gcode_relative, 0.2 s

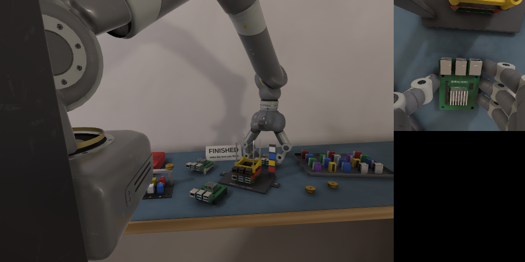R 555 -397 30, 0 4 -100, 49 87 3, 60, tips 0 -43 176, 30 41 178, 0 41 178, -30 40 178. Base. Camera -194 -197 310, 97 5 -23, 5 -100 -4

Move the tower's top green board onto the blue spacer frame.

G91 G1 X0.1 Y-0.1 Z-0.8 A0.0 B0.0 C0.0 S63.8
M100 (thumb) 0.0 -9.5 1.0
M100 (index) 0.0 6.1 0.7
M100 (middle) 0.0 5.9 0.3
M100 (ring) 0.0 5.7 0.2
